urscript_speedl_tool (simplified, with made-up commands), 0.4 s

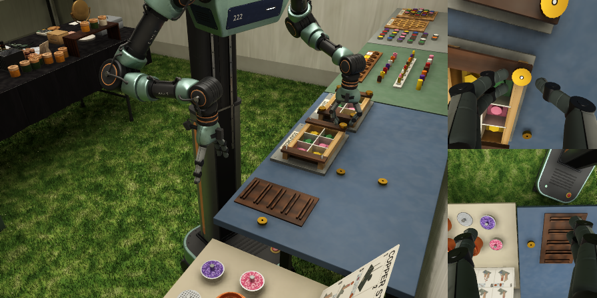R -64 689 970, 0 100 0, 48 0 88, 126, tips 0 -75 146, 12 74 147, -12 74 147. L 447 794 1389, 0 100 0, 93 0 -36, 38, tips 0 28 145, 12 -27 147, -12 -28 146. Base. Camera 881, -2 55 84, 100 4 0

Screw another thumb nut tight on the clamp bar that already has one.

right: speedl(in_tool([0.001, 0.001, -0.001, 0.00, 0.00, 0.00]), a=5)
right: rq_move(0)
right: set_thumb([0.000, 0.000, 0.000])
right: set_index([0.000, 0.000, 0.000])
right: set_middle([0.000, 0.000, 0.000])
left: speedl(in_tool([-0.129, 0.085, -0.024, -0.01, 0.00, -1.13]), a=5)
left: rq_move(177)
left: set_thumb([0.000, 0.000, 0.000])
left: set_index([0.000, 0.000, 0.000])
left: set_middle([0.000, 0.004, 0.000])
set_base([0.000, 0.000, 0.000])
